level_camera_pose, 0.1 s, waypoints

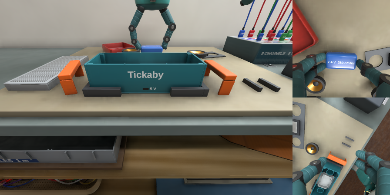R 186 -33 218, 0 100 0, 50 0 -87, 61, tips 0 -40 145, 12 38 147, -12 38 146. L 17 67 400, 1 100 0, 100 -1 1, 62, tips 0 40 145, 12 -40 146, -12 -40 146. Base. Head 0 33. Camera 118, 0 55 83, 100 0 0
R546492304500600500550500413061t500500500i500500500m500500500 L504517350501600500600499501062t500500500i500500500m500500500 B500500500 E500500

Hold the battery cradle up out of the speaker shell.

R546491304499600500550500413061 L504517350501600501600499502047t500481496i500515498m500516498 E500499
